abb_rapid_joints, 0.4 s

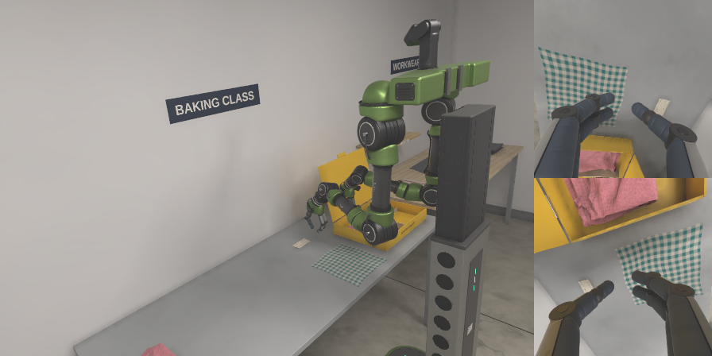R joints -16 -5 111 -17 -63 -151, 504 -127 224, 11 6 -99, -98 18 -9, 24, tips 0 -21 145, 12 20 146, -12 20 146. L joints -18 -4 110 -19 -64 -149, 504 113 222, 10 -5 -99, 98 17 9, 24, tips 0 21 145, 12 -20 146, -12 -20 146. Torso joints 819. Base. Camera -562 1288 1040, 72 -61 -32, -67 -74 -10
T_ROB_R: MoveAbsJ [-16.0,-5.4,111.1,-17.3,-63.2,-150.5], vmax, fine, tool0;
T_ROB_R: g_MoveTo 23.9;
T_ROB_R: Set_thumb [0.0,-20.9,145.0];
T_ROB_R: Set_index [11.5,20.3,146.3];
T_ROB_R: Set_middle [-11.5,20.0,146.2];
T_ROB_L: MoveAbsJ [-18.2,-4.5,109.9,-18.7,-63.9,-148.8], vmax, fine, tool0;
T_ROB_L: g_MoveTo 23.5;
T_ROB_L: Set_thumb [0.0,20.6,144.8];
T_ROB_L: Set_index [11.5,-19.9,146.3];
T_ROB_L: Set_middle [-11.5,-20.2,146.3];
Set_torso [818.6];
Set_base [0.0,0.0,0.0];

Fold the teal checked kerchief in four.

T_ROB_R: MoveAbsJ [-16.0,-5.4,110.7,-17.3,-62.8,-150.4], vmax, fine, tool0;
T_ROB_R: Set_thumb [0.0,-20.7,144.6];
T_ROB_R: Set_index [11.5,20.3,146.2];
T_ROB_R: Set_middle [-11.5,20.1,146.2];
T_ROB_L: MoveAbsJ [-18.2,-4.5,109.5,-18.8,-63.6,-148.7], vmax, fine, tool0;
T_ROB_L: g_MoveTo 23.1;
T_ROB_L: Set_thumb [0.0,20.0,144.8];
T_ROB_L: Set_index [11.5,-20.0,146.2];
T_ROB_L: Set_middle [-11.5,-20.3,146.2];
Set_torso [793.8];
Set_base [0.0,-0.2,0.0];
